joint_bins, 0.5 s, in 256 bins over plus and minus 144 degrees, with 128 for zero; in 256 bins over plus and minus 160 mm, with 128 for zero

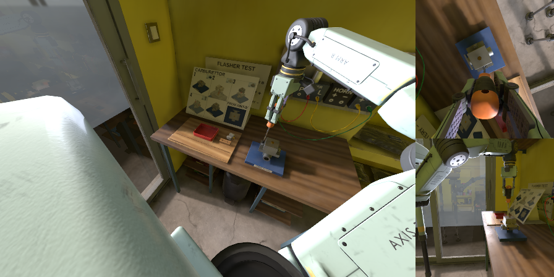R joints 28 119 -81 84 -62 101 161, 714 174 1051, 0 -2 -100, -99 17 0, 31. Torso joints 618. Base. Camera 216 57 1351, 52 50 -69, 69 -73 0

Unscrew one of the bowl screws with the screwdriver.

128 126 129 129 126 129 113 46 128 128 128 128
